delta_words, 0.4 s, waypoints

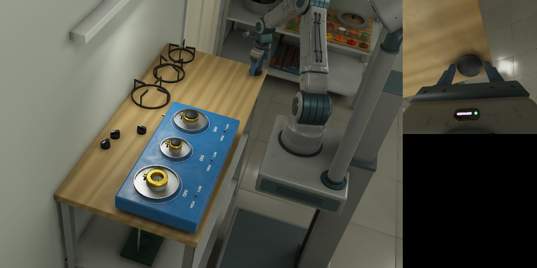R 388 1226 1857, 0 100 0, 54 0 84, 70. Base. Camera 1246, 7 66 75, 99 -11 0

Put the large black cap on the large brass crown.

R left 1 down 1 close 40 B500500500
